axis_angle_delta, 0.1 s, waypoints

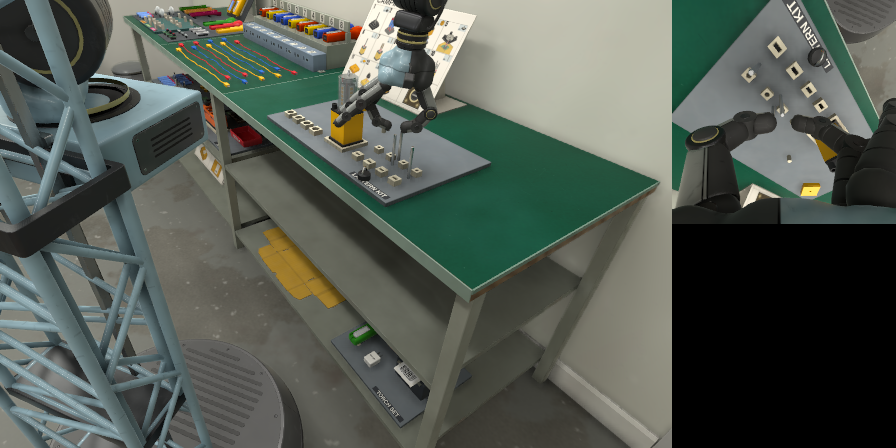R 531 -343 902, -1 6 -100, -21 97 6, 17, tips 0 -21 158, 30 124 157, 0 19 160, -30 124 157. Camera -335 -523 1288, 75 27 -60, 36 -93 2

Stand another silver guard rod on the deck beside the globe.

position: 0.0 0.0 -2.0; rotation: -0.34 -0.27 -0.90 0.2; gripper: 1.7; thumb: 0.0 -0.1 -0.1; index: 0.0 0.0 0.0; middle: 0.0 0.1 -0.1; ring: 0.0 -0.1 0.1
